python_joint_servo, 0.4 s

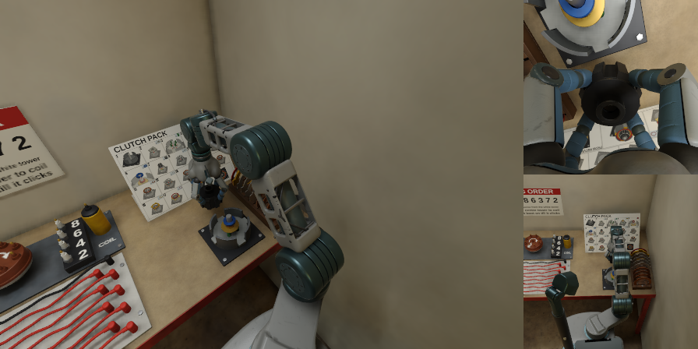R joints 63 -63 29 81 0 70 -25, 577 -150 981, 0 0 -100, 91 42 0, 67, tips 0 -43 157, 42 0 157, 0 43 157, -43 0 157. Torso joints 585. Base. Camera 4 107 1567, 57 -51 -64, -66 -75 0
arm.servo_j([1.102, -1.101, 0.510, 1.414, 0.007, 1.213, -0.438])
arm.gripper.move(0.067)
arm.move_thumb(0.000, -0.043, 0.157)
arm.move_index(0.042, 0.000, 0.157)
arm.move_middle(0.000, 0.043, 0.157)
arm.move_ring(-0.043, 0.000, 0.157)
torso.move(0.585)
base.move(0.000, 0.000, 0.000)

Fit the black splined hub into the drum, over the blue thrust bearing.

arm.servo_j([1.252, -1.278, 0.267, 1.569, -0.009, 1.305, -0.348])
arm.gripper.move(0.052)
arm.move_thumb(0.000, -0.022, 0.150)
arm.move_index(0.012, 0.000, 0.145)
arm.move_middle(0.000, 0.010, 0.145)
arm.move_ring(-0.012, 0.000, 0.145)
